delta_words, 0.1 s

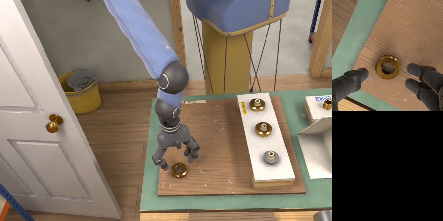R -78 921 659, 0 100 1, 92 0 40, 67, tips 0 -45 177, 15 44 178, -15 44 178. Base. Camera 1880, -9 71 70, 99 13 0

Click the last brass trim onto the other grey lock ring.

R down 15 near 1 tipaway 0 open 1t500500500i500500500m500500500 B500500500
